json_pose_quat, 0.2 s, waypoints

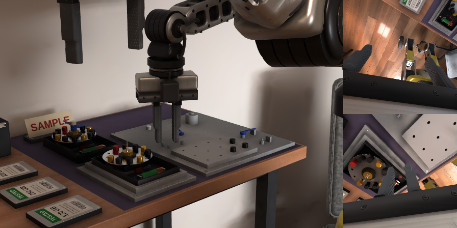R 406 -14 919, 0 0 -100, -70 -71 0, 22. L 298 271 1142, 0 0 -100, 0 -100 0, 110. Base. Camera -190 824 1266, 55 -79 -28, -82 -57 -1
{"right": {"position": [0.406, -0.014, 0.919], "rotation": [0.000, 0.925, -0.380, -0.001], "gripper": 0.022}, "left": {"position": [0.298, 0.271, 1.142], "rotation": [0.001, 1.000, -0.001, 0.000], "gripper": 0.110}, "base": [0.000, 0.000, 0.000]}

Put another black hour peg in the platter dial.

{"right": {"position": [0.376, -0.055, 0.920], "rotation": [0.002, 0.925, -0.380, -0.002]}}
